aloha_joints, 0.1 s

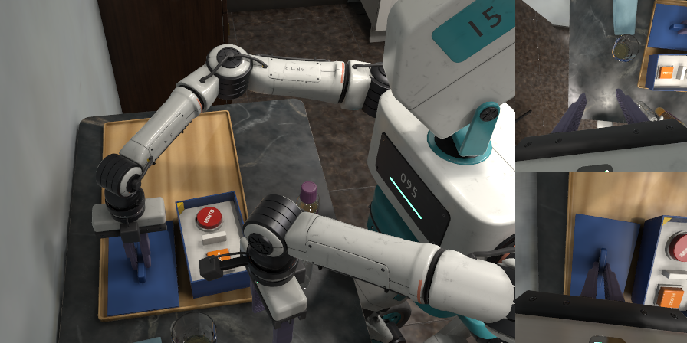R joints 99 27 -106 64 -77 83 -42, 587 -213 32, 0 0 -100, -97 23 0, 13. L joints 140 19 -126 93 -43 78 -127, 440 100 197, 0 0 -100, 0 -100 0, 70. Torso joints 211. Base. Camera 629 508 1047, -26 -62 -74, -92 38 0
[2.444, 0.336, -2.200, 1.628, -0.756, 1.353, -2.213, 0.55, 1.730, 0.477, -1.857, 1.117, -1.349, 1.446, -0.730, 0.10, 0.211, 0.000, 0.000, 0.000]

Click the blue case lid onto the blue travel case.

[2.444, 0.336, -2.200, 1.628, -0.756, 1.353, -2.213, 0.55, 1.734, 0.478, -1.856, 1.117, -1.347, 1.451, -0.730, 0.00, 0.211, 0.000, 0.000, 0.000]
